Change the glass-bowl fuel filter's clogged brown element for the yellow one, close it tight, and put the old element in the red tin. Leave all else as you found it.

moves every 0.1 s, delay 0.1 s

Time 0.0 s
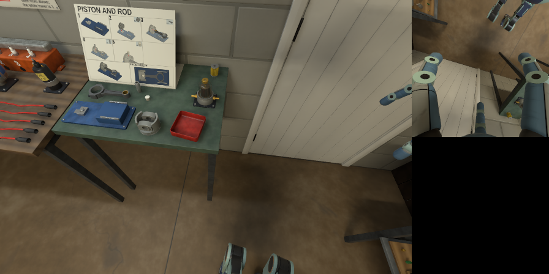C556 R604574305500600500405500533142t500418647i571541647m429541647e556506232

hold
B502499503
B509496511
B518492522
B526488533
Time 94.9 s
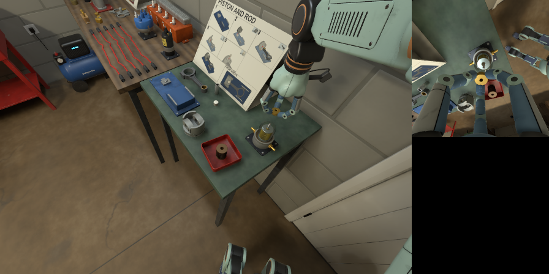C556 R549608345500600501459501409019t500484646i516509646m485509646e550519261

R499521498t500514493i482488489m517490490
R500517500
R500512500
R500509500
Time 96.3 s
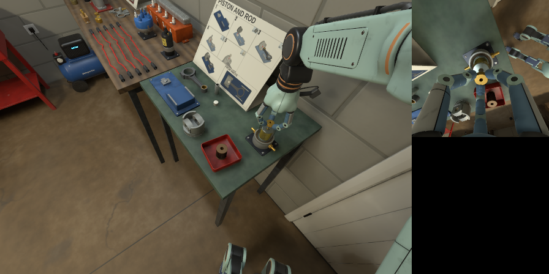C556 R548619344500600500459500409019t500484646i516509646m485509646e549521264

R500502500500523500500t500517491i479488487m519488488
R500502500500536501500t500519490i476487485m521486486
R501502500500548501500t500521488i474486483m523485484
R501502500500554500500
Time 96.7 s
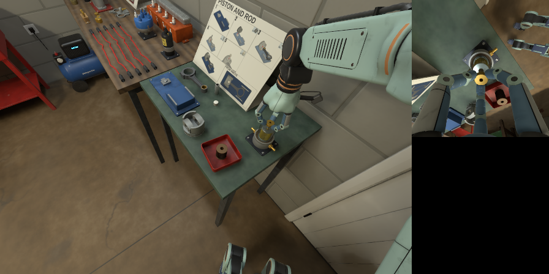C556 R548619344500600500426500433019t500484646i516509646m485509646e550521264

R500502500500554500500i474485483
R500502500500553500500
R500502500500554501500
R500502500500554501500
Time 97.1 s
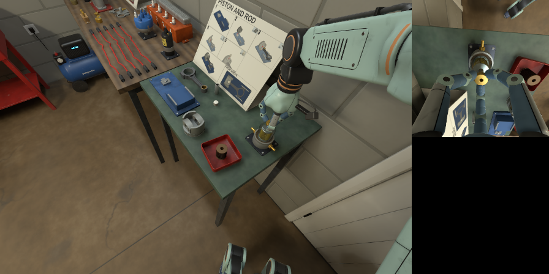C556 R549619344500600500400500506019t500484646i516509646m485509645e550521264

R500502500500555500500
R500502500500553500500
R500502500500554500500
R500502500500554501500
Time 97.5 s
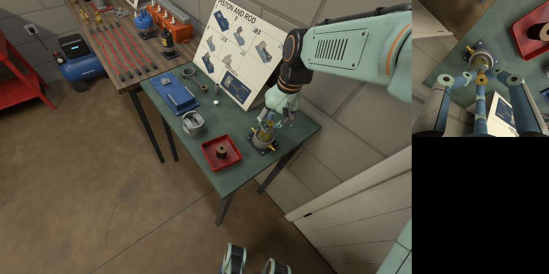C556 R549619344500600500435500576019t500484646i516509646m485509645e550521264

R499502500500553501500
R499502500500554500500
R499502500500555500500
R499502501500554500500
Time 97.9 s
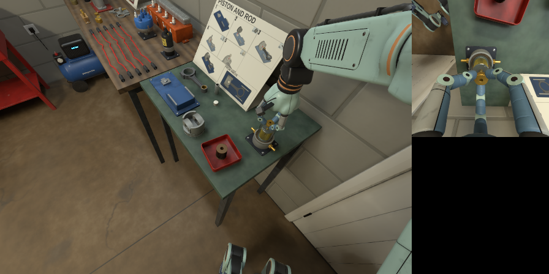C556 R548619343500600500510500600019t500484646i516509646m485509645e550520264

R500502501500553500500
R500502501500554500500
R500502501500553500500
R500502501500553500500
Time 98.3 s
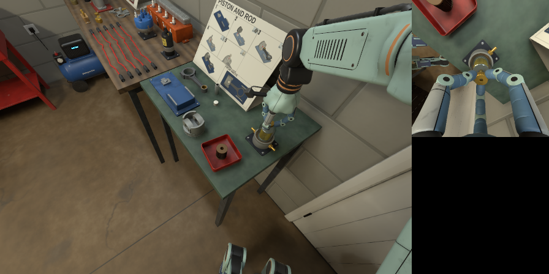C556 R548619344500600500578500563019t500484646i516509646m485509645e550521264

R500502501500554500500
R500502501500555500500t501520489m522484485
R500502501500555500500
R500502501500553500500
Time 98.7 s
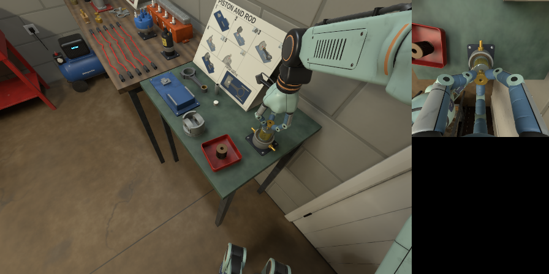C556 R548619344500600500599500487019t500484646i516509646m485509645e550521264

R500502501500554500500
R500502501500554500500
R500502500500550500500
R500502500500532500500
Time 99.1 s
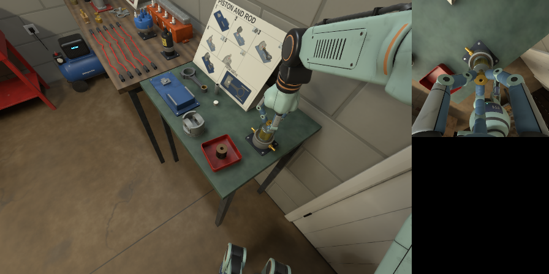C556 R548619344500600500561500421019t500484646i516509646m484509646e549521264

hold
R500502500500502500500
hold
Rt501516492i480488488m518489489
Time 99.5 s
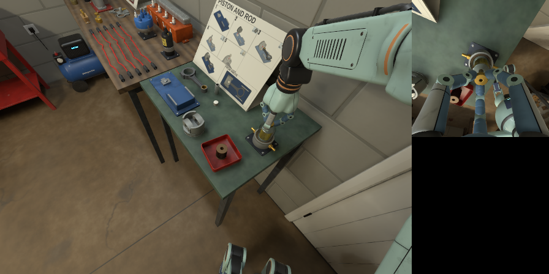C556 R548619344500600500545500411021t500483646i517510646m484509646e549521264

Rt500505498i493496497m507496497
Rt500499500i501500500m499500500
Rt500497500i503501500m497501500
Rt500496500i504502500m496502500
hold
Rt500497500m499501500
Rt500497500
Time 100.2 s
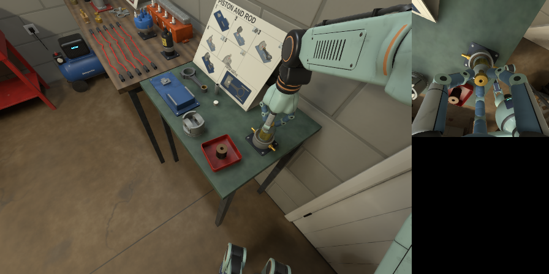C556 R552618342500600500545500411029t500479646i520511646m480511646e553519263

R500500500500496500500m500501500
R500500500500477500500m499501501
R500500500500457500500t500499500
R500500500500447500500
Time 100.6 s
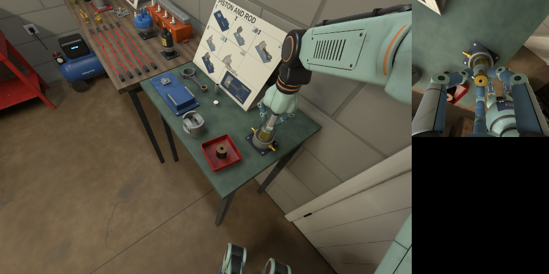C556 R548620344500600500572500430031t500477646i521512646m480512647e549521264

R501500500500445500500
R501499500500445500500
R500499500500445500500
R500500500500444500500
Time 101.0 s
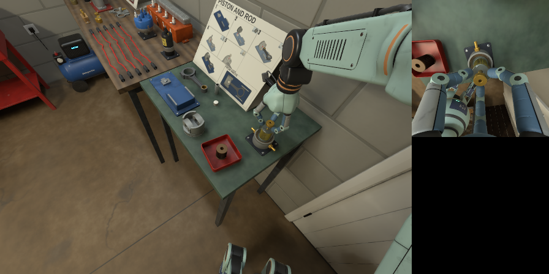C556 R548619344500600500600500507032t500476646i521512646m479512647e550521264

R500500500500446500500
R500500500500446500500
R500500500500445500500
R500500500500444500500
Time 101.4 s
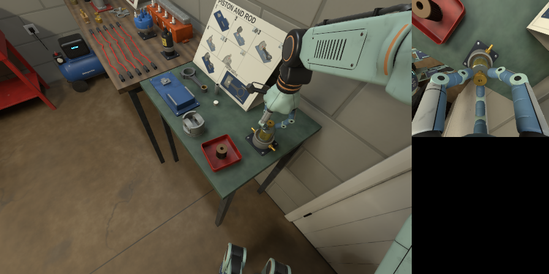C556 R548619344500600500563500578032t500476646i521512646m479512647e550521264

R500500500500445500500
R500500500500445500500
R500500500500445500500
R500499500500446500500
